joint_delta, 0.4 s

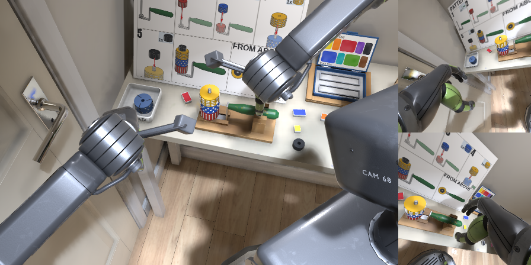R joints 126 19 -115 124 -84 96 -27, 374 -117 946, 2 0 -100, 54 -84 1, 55, tips 15 12 124, 24 81 126, 6 82 126, -10 40 66, -21 39 59. L joints 101 63 -82 135 -106 79 -120, 397 179 976, 0 0 -100, -97 26 0, 60, tips 15 -9 125, 24 -84 125, 6 -84 126, -10 -40 66, -21 -39 60. Torso joints 332. Base. Camera 39 235 1567, 46 -25 -85, -52 -85 -3

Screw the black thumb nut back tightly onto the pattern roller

R492527470586606510754501t500500500i500500500m500501500r500500500l500500500 L500500500499500500499499t500500500i500499500m500500500r500500499l500500500 B500500500
